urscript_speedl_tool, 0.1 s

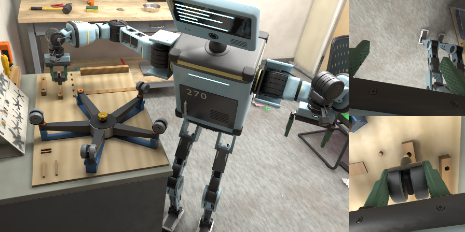R -490 810 1378, 0 100 -6, -94 -2 -33, 48. L 511 654 844, 0 100 0, -93 0 37, 110. Base. Camera 930, 5 58 81, 100 -9 0

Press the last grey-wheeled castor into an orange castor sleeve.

speedl(in_tool([0.149, -0.131, -0.132, 0.02, -0.07, -0.46]), a=5) # right
rq_move(166) # right
speedl(in_tool([0.000, 0.000, 0.000, 0.00, 0.00, 0.00]), a=5) # left
rq_move(0) # left
set_base([0.000, 0.000, 0.00])
